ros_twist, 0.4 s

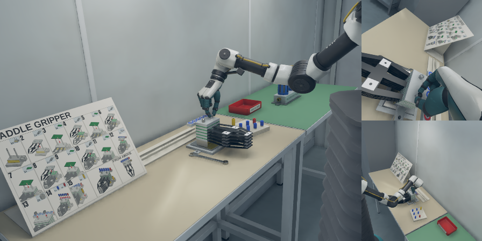R 520 -389 982, -1 -1 -100, 65 76 -1, 2, tips 16 35 123, 16 58 124, 7 45 63, -11 43 56, -22 42 51. Base. Camera 383 853 1394, 20 -92 -33, -98 -19 -7

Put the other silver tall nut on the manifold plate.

twist: {linear: {x: -0.001, y: 0.000, z: -0.002}, angular: {x: 0.00, y: -0.01, z: -1.87}}
gripper: {position: 0.000}
thumb: {thumb_x: -0.002, thumb_y: 0.000, thumb_z: 0.000}
index: {index_x: 0.000, index_y: 0.000, index_z: 0.000}
middle: {middle_x: 0.000, middle_y: 0.000, middle_z: 0.000}
ring: {ring_x: 0.000, ring_y: 0.000, ring_z: 0.000}
little: {little_x: 0.000, little_y: 0.000, little_z: 0.000}
cmd_vel: {linear: {x: 0.000, y: 0.000}, angular: {z: 0.000}}
